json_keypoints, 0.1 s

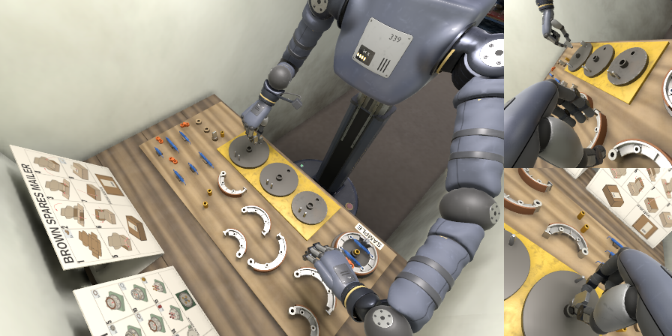R 397 -173 127, 0 0 -100, 100 0 0, 5, tips 15 33 124, 16 61 126, 7 45 62, -10 42 56, -22 42 50. L 565 273 144, 2 -24 -97, 44 87 -21, 40, tips 15 -19 124, 21 -74 126, 4 -74 125, -12 -75 122, -27 -77 109. Base. Camera 806 240 800, -39 -40 -83, -75 66 3
{"right": {"points": [397.1, -173.1, 246.7, 384.5, -173.5, 126.7, 409.7, -173.4, 126.7], "thumb": [15.3, 33.0, 124.0], "index": [15.9, 61.1, 125.5], "middle": [6.6, 45.4, 62.5], "ring": [-10.0, 42.5, 56.0], "little": [-21.9, 41.9, 50.5]}, "left": {"points": [563.5, 301.4, 260.2, 578.6, 298.9, 137.4, 552.1, 246.5, 149.9], "thumb": [15.0, -19.3, 124.5], "index": [21.0, -74.3, 125.5], "middle": [4.1, -74.3, 125.3], "ring": [-12.4, -75.3, 121.7], "little": [-27.4, -77.2, 109.4]}, "base": [0.0, 0.0, 0.000]}

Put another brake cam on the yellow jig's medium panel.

{"right": {"points": [381.6, -123.8, 246.2, 371.3, -123.9, 126.2, 391.3, -123.8, 126.2], "thumb": [16.1, 43.3, 120.7], "index": [17.5, 50.3, 121.9], "middle": [6.6, 44.6, 63.2], "ring": [-10.1, 42.7, 55.8], "little": [-21.3, 41.5, 50.7]}, "left": {"points": [563.5, 301.3, 260.0, 578.7, 298.9, 137.3, 552.0, 246.3, 149.8], "thumb": [15.2, -19.0, 124.5], "index": [21.0, -74.1, 125.7], "middle": [4.1, -74.5, 125.3], "ring": [-12.5, -74.5, 121.7], "little": [-27.2, -77.3, 109.5]}}
